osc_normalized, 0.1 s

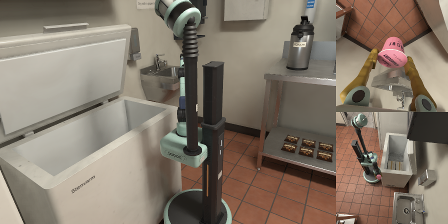R 261 -341 893, 19 -34 -92, 86 50 -1, 63. Camera -527 929 1356, 55 -73 -40, -81 -58 -6

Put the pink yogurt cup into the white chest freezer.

[0.122, 0.080, 0.013, -0.002, -0.009, 0.096, -0.07]
